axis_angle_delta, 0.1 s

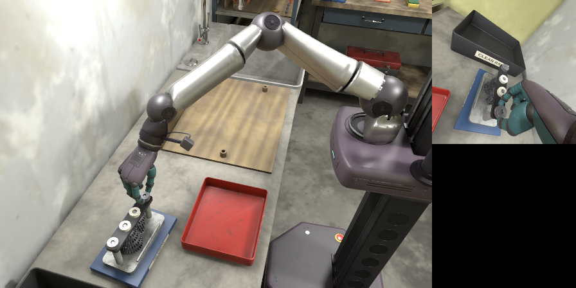R 643 294 991, 0 0 -100, 42 91 0, 11, tips 9 27 125, 22 62 126, 6 45 69, -10 42 62, -21 40 56. Base. Camera 357 810 1697, 13 -72 -68, -98 -20 1

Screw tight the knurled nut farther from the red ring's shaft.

position: 0.0 0.0 0.0; rotation: -0.66 -0.54 -0.52 0.1; gripper: 0.1; thumb: 1.0 1.4 -0.4; index: -0.4 -1.2 -0.4; middle: 0.0 0.0 -0.1; ring: 0.0 0.0 0.0; little: 0.0 0.0 0.0
base: 0.0 0.0 0.0
